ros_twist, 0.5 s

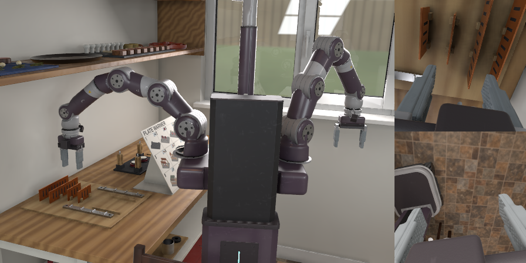R 303 -450 236, 0 0 -100, 0 -100 0, 94. L 157 684 140, 0 0 -100, 28 96 0, 60. Base. Camera -1390 51 717, 96 8 -26, 8 -100 2

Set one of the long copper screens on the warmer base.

right_twist: {linear: {x: 0.001, y: -0.001, z: -0.001}, angular: {x: 0.00, y: 0.00, z: 0.00}}
right_gripper: {position: 0.094}
left_twist: {linear: {x: -0.021, y: 0.070, z: -0.032}, angular: {x: 0.06, y: -0.01, z: 0.00}}
left_gripper: {position: 0.060}
cmd_vel: {linear: {x: 0.000, y: 0.000}, angular: {z: 0.000}}
